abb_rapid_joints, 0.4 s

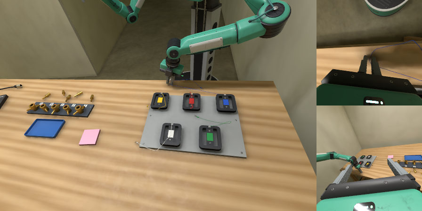R joints 25 29 7 114 -85 77 -26, 575 -232 405, 40 90 -16, 90 -42 -15, 110. L joints 51 50 -77 103 -114 68 71, 532 227 18, 6 -19 -98, -33 92 -20, 13. Torso joints 717. Camera 1005 723 586, -40 -55 -74, -71 70 -13
T_ROB_R: MoveAbsJ [25.0,29.1,7.3,114.1,-85.0,76.8,-26.2], vmax, fine, tool0;
T_ROB_R: g_MoveTo 110.0;
T_ROB_L: MoveAbsJ [50.9,49.8,-77.3,102.7,-114.3,67.5,71.3], vmax, fine, tool0;
T_ROB_L: g_MoveTo 13.0;
Set_torso [716.7];

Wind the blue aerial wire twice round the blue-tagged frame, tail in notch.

T_ROB_R: MoveAbsJ [25.0,29.1,7.3,114.0,-84.9,76.8,-26.2], vmax, fine, tool0;
T_ROB_L: MoveAbsJ [51.1,49.0,-77.3,102.2,-114.5,67.8,71.5], vmax, fine, tool0;
